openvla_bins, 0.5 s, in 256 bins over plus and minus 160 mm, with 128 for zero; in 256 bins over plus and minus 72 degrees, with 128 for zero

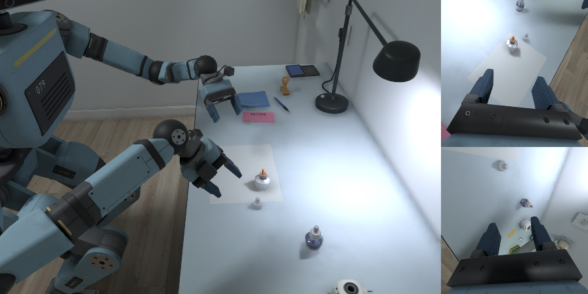R 11 79 800, 67 58 46, 70 -69 -16, 57. L 22 -106 1074, 41 90 -18, -87 32 -36, 73. Camera 739, -4 -79 -61

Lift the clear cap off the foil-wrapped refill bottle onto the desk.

done
